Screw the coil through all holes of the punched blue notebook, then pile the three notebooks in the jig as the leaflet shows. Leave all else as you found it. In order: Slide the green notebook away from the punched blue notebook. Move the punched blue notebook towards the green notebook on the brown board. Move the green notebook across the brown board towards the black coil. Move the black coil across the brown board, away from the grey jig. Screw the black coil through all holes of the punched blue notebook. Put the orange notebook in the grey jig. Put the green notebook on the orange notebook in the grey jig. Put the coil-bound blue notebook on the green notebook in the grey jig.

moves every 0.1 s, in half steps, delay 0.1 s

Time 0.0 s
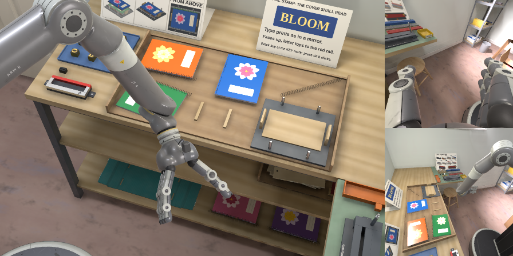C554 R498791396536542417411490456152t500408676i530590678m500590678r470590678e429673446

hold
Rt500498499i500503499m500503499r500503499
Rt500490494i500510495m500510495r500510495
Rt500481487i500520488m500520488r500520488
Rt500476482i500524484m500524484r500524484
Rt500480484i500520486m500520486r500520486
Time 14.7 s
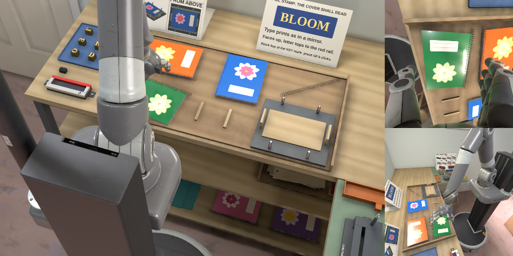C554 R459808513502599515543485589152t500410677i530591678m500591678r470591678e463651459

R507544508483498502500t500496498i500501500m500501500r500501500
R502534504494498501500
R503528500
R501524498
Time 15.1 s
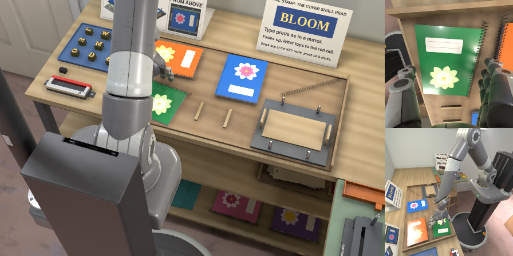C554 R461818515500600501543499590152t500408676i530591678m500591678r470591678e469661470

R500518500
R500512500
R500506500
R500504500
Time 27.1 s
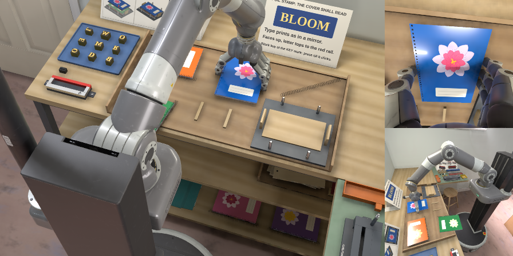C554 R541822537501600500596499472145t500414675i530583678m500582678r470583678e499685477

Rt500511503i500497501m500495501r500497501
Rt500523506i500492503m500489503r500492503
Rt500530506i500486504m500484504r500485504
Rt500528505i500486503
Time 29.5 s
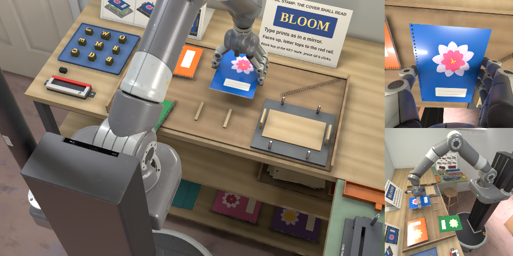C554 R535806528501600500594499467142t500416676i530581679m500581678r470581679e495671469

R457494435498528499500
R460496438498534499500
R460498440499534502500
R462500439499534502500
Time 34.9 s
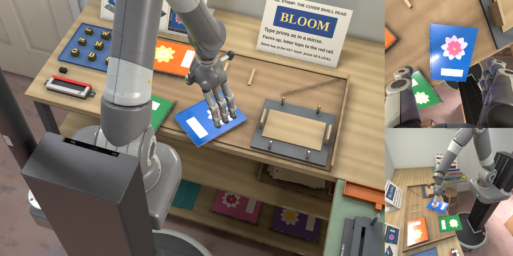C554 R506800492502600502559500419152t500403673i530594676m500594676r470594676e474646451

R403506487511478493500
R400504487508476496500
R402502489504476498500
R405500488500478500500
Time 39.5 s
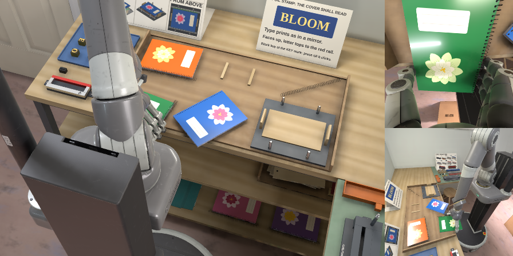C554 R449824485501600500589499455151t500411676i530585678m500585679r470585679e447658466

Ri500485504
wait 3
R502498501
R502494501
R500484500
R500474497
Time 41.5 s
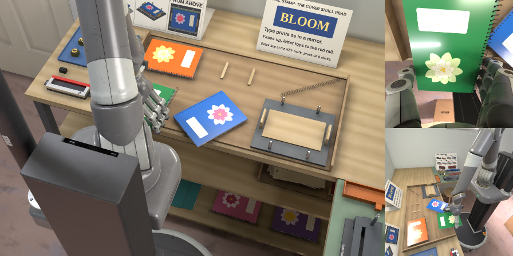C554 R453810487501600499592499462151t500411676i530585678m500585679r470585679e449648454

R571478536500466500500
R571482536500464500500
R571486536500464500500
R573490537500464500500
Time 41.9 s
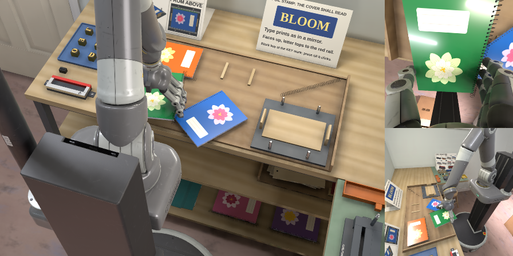C554 R469805495500600499599499488151t500411676i530585678m500585679r470585679e460647454

R573496537500466500500
R571498536500466500500
R571498536500464500500e561516507
R573498537502464501500e561518507
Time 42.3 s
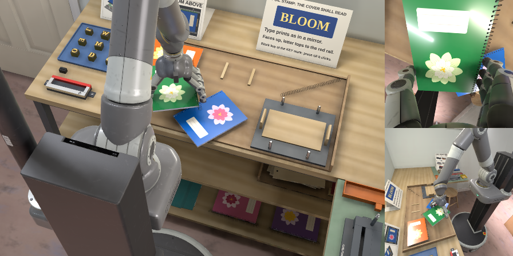C554 R485805503500600498599500516151t500411676i530585678m500585679r470585679e471650456

R574500536502466501500e553520507
R571500536502466501500
R568498536502464501500
R571498536501464498500
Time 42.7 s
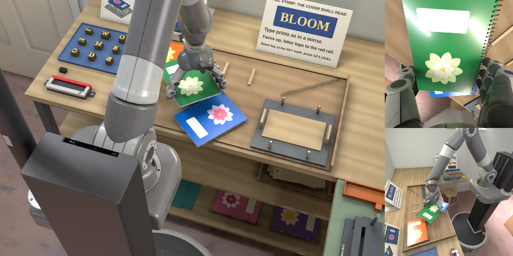C554 R501805512500600499590501543151t500411676i530585678m500585679r470585679e484654458

R573498537501466498500
R571500536502466501500
R571502536502464501500
R572502534500464500500
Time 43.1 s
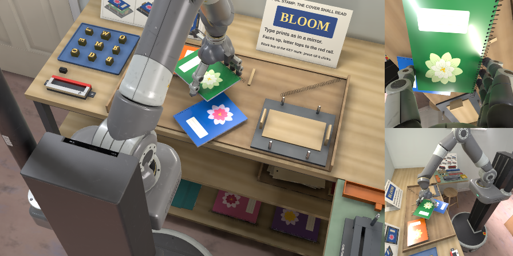C554 R517805520499600499575501566151t500411676i530585678m500585679r470585679e495660459

R570504538500464500500
R571510539502464501500
R571516536502466501500
R572520534503466500500
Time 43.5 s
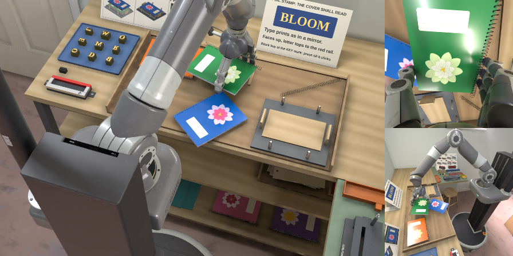C554 R532807528499600498553502585151t500411676i530585678m500585679r470585679e505669461

R564526533503468500500
R553532527503474500500
R532540518503484500500
R514542508501494498500
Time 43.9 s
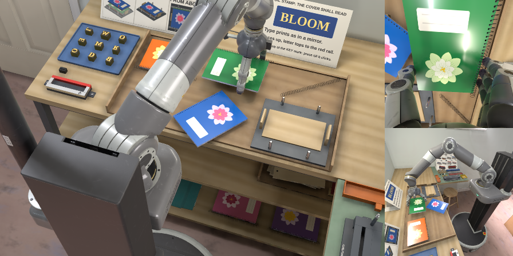C554 R545813535499600499533502594151t500411676i530585678m500585679r470585679e514681464

R503534502501498498500
R500524500
R501514498
R498510499
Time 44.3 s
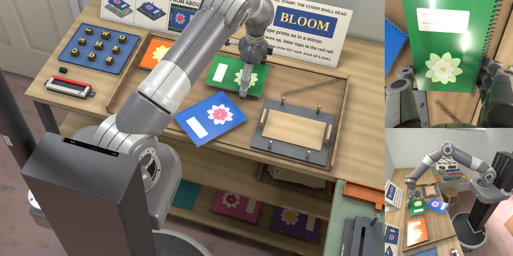C554 R546820535499600499531501595151t500411676i530585678m500585679r470585679e516688467

hold
hold
R500498500499500502500
hold
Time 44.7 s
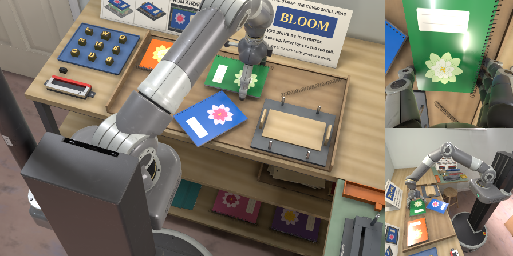C554 R546821535499600499532501595151t500411676i530585678m500585679r470585679e516688467

hold
R500500500t500521506i500489503m500489503r500489503
Rt500507502i500496501m500496501r500496501
Rt500499500i500501500m500501500r500501500
Rt500498500i500502500m500502500r500502500
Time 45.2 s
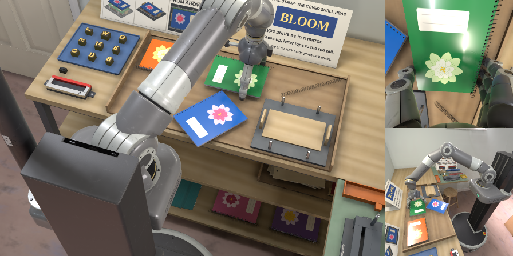C554 R546821535499600499532502595151t500410676i530585678m500585679r470585679e516689467

Rt500497500i500504500m500504500r500504500
Rt500497499i500504500m500504499r500504499
Rt500495498i500506498m500506498r500506498
Rt500497498i500505498r500505498
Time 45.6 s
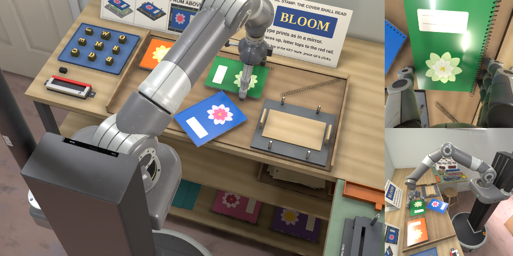C554 R546821535499600499532502595152t500407675i530590678m500589678r470589678e516689467

Rm500504498
Rr500502499
hold
hold
hold
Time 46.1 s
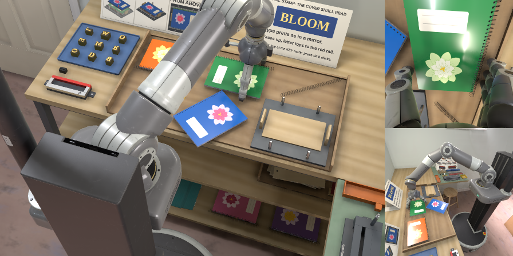C554 R546821535499600499532502595152t500404674i530594676m500594676r470594676e516689467

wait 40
R500496500
R500492500
R498484499
R500474497
R500456500
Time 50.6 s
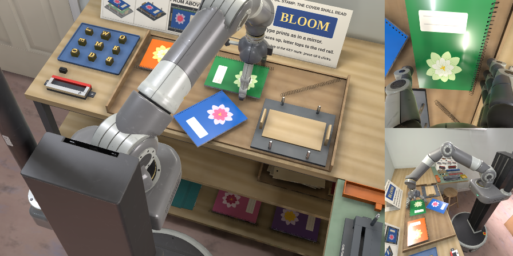C554 R546820535499600499532502595152t500404674i530594676m500594676r470594676e516687467

R500440500
R500430500
R500430500
R500446500
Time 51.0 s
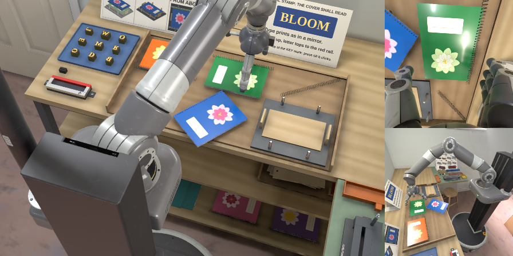C554 R546807535499600499532501595152t500404674i530594676m500594676r470594676e514680463

R500466500
R500484500e502496494
Re505500497
hold
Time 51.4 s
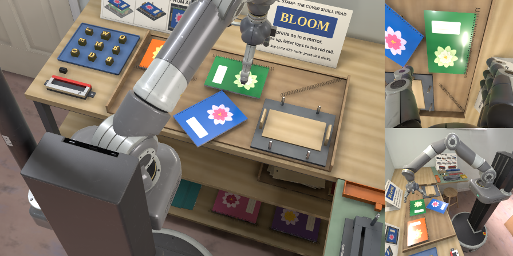C554 R546799535499600499531502595152t500404674i530594676m500594676r470594676e513675461

hold
hold
Ri500502499r500502499
Rt500501501i500510495m500499501r500510495
Rt500502502i500517491m500498502r500517491
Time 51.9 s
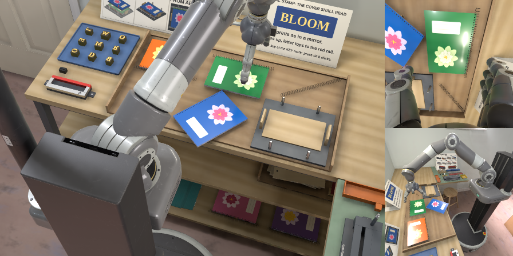C554 R546799535499600499532502595152t500404673i530595676m500594676r470595676e513676461

Rt500503502i500521488m500497502r500522487
Rt500503502i500517489m500497502r500517489
Ri500514490r500514490
Ri500510492r500509493
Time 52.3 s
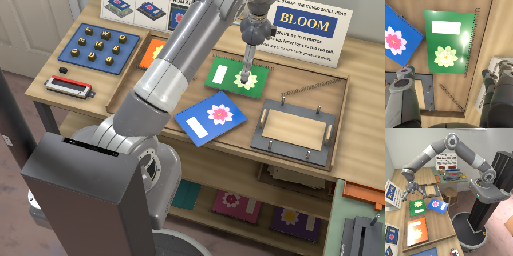C554 R546799535499600499532502595152t500406675i530617663m500592678r470617663e513676461

Ri500506495m500499500r500506495
Rt500501500
R503496500501504498500t500509500m500491500
R510488497505514497500t500512500m500488500
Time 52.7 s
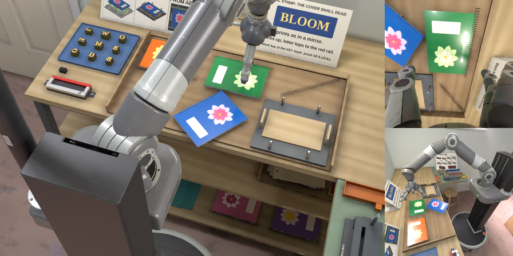C554 R546799535499600499532502595152t500408676i530623658m500590678r470624658e513676461

R522478495509528495500t500511500m500489500
R536468490516544492500t500509499m500490499
R543464491519554492500t500508499m500490499
R543468491519556492500t500507499m500489499
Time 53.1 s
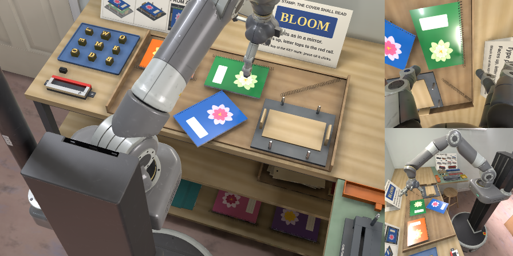C554 R553793534504600508555491583130t500421676i530623659m500575678r470624658e512670457

R545478492519558495500t500507500m500488500
R546486490521560496500t500507500m500487500
R549492490520560498500t500507500m500487500
R547496492517560501500t500508500m500488500
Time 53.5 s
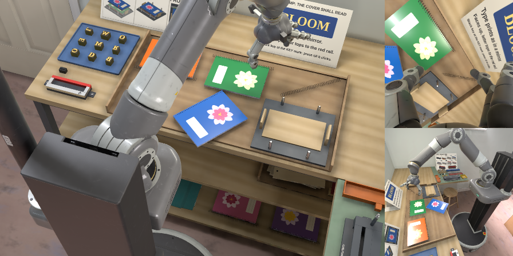C554 R563789533514597518586479547108t500429676i530623659m500560678r470624658e509664454

R547500492515560504500t500509500m500488500
R547500492515560507500t500509500m500488494
R550500491514560508500t500509500m500488490
R552500493510560510500t500510500m500487483
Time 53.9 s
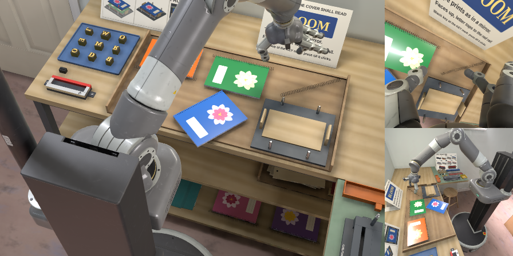C554 R574788531519596521598480500084t500438676i530623659m500545675r470624658e508664455

R549500493506558512500t500510500m500488487
R551500494504560514500t500510500m500489492
R551502494500560516500t500511494m500490498e521544522
R551508494498558516500t500512489m500494499
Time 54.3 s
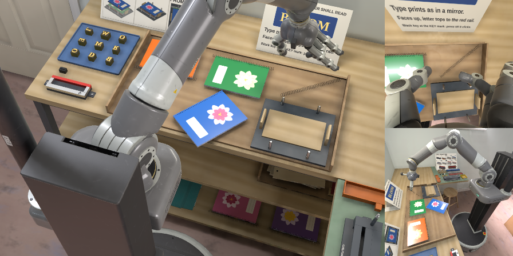C554 R585789529518597516589491455059t500448676i530623659m500530660r470624658e510670459

R551520494495558516500t500512485m500495500
R548530495494558518500t500512486m500495500
R545540495493552515500t500510491
R539544495491544511500t500508496
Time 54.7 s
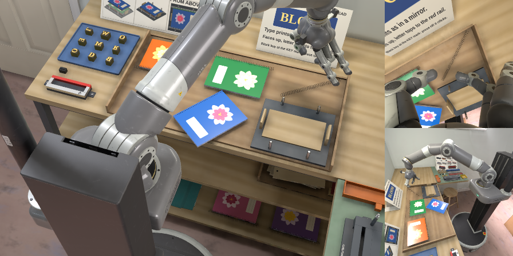C554 R596793528510599506561499421036t500464660i530623659m500523660r470624658e517686465

R534546496491538511500t500506499
R527542498494532508500t500505500
R525536497495526506500
R517524498496518505500t500504499i500501499m500495498r500499500
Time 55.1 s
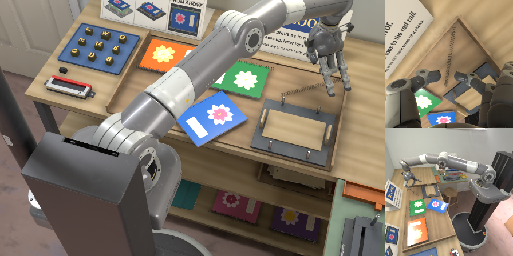C554 R603803527503600498536497407027t500471658i530623659m500522660r470624658e525709468

Rt500501500i500502498m500499500r500501499
Rt500504499i500499500m500493497r500499500
Rt500503501i500502498m500502501r500504496
Ri500504496r500505496
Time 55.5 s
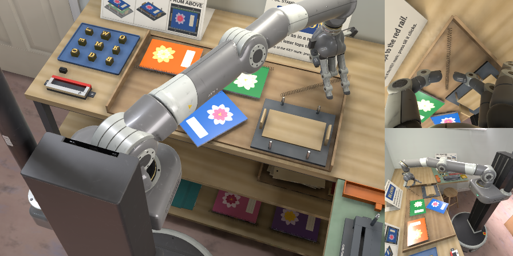C554 R604805527501600496531496405020t500474657i530620661m500518659r470620661e528721467

Ri500503497r500505496
Ri500503497r500505496
R495506496i500503497m500501500
R487518494i500503497
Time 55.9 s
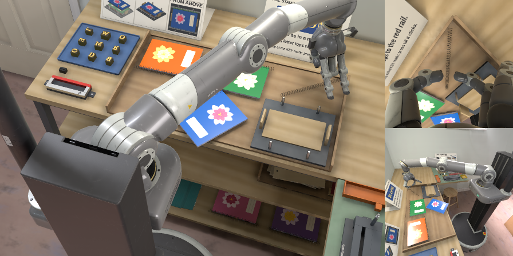C554 R604805527501600497531496405021t500476658i530619662m500521660r470624658e528721467

R476534491498500499500i500503497
R464550487497500498500
R463556486i500503497
R469550488497500500500
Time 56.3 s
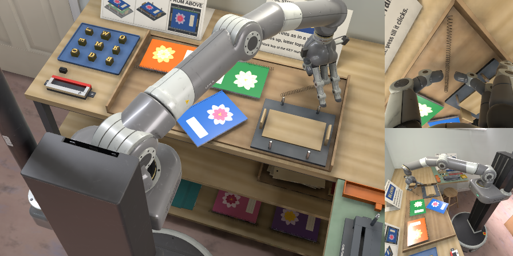C554 R598814524501600495531495405021t500476658i530617664m500521660r470625657e524713469

R481540492i500505496
R491532498
R497522500
R500516500i500505496
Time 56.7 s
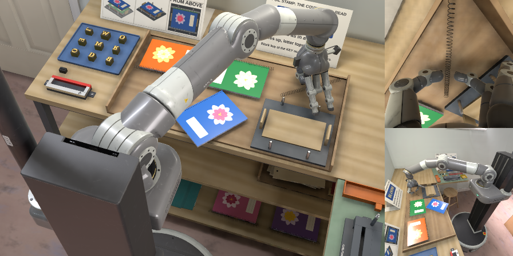C554 R594823523501600494531494405021t500476658i530620662m500521660r470625657e523713471

R501514498i500504496
R501508498
R500502500i500504496
Ri500503497
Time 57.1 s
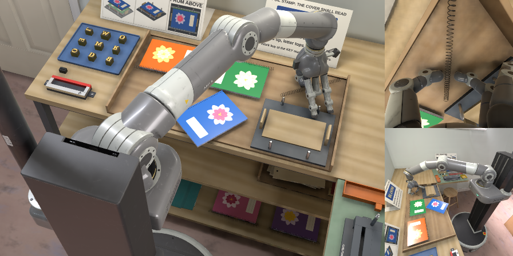C554 R594825523501600494531494405021t500476658i530621661m500521660r470625657e523715471

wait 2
Rt500505500i500504496m500495500
hold
Rt500505500m500495500
Rt500504500m500495500
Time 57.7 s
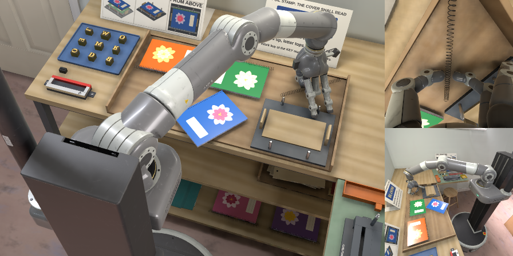C554 R594825523501600494531494405014t500480658i530620661m500517660r470625657e523715471

Rt500503500m500495500
Rt500504499m500495500
Rt500504499m500495500
Rt500500499m500498499r500499501
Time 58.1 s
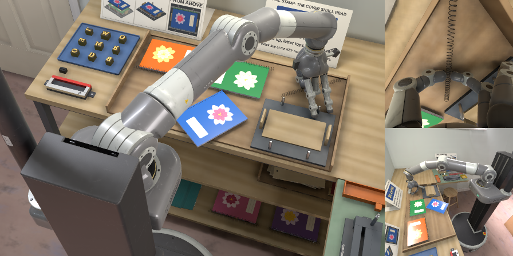C554 R594825523501600494531494405007t500483658i530620662m500513661r470625657e523715471

Rt500501498i500502499m500497497r500495504
Ri500499501r500493506
Rt500503499i500498502m500496498r500493506
Ri500496503r500492506
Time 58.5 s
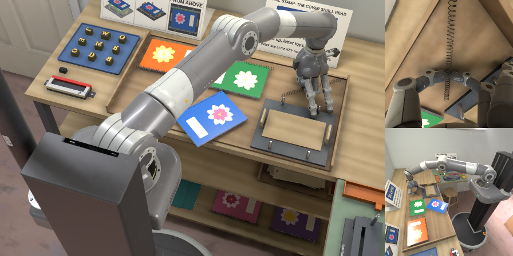C554 R594825523501600494531494405006t500483657i530620661m500512659r470620661e523715471

hold
Ri500497502
Rt500502499i500496503r500494504
hold
Ri500496503r500493504
hold
R499500502
